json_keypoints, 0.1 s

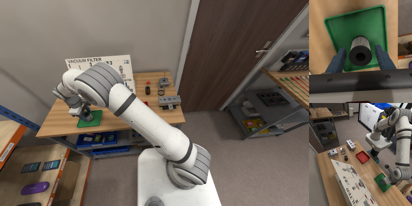R 404 542 49, 0 -1 -100, -99 10 0, 58. Camera -2 144 657, 61 -5 -79, -9 -100 0
{"arm": {"points": [404.4, 543.0, 168.6, 442.6, 538.3, 48.5, 365.5, 546.3, 48.7]}}

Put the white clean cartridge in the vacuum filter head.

{"arm": {"points": [402.7, 543.2, 169.2, 428.0, 539.8, 49.4, 378.7, 544.9, 49.1]}}
